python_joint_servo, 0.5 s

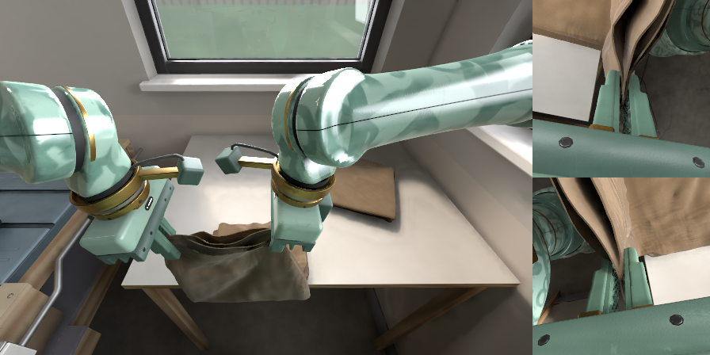R joints 112 23 -93 125 129 -90 38, 312 -17 255, 3 17 -99, 100 -1 3, 8. L joints 107 51 -87 140 133 -99 29, 301 144 250, 4 -17 -98, -100 0 -4, 5. Torso joints 408. Base. Head 0 42. Camera 127 0 552, 74 0 -67, 0 -100 0
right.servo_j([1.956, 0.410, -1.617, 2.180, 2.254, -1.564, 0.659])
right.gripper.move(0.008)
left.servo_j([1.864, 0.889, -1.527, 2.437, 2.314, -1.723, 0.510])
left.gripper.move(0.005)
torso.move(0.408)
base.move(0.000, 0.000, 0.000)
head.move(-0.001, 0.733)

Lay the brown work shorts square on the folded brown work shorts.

right.servo_j([1.894, 0.424, -1.629, 2.123, 2.216, -1.569, 0.584])
right.gripper.move(0.007)
left.servo_j([1.808, 0.878, -1.540, 2.368, 2.267, -1.724, 0.451])
left.gripper.move(0.000)
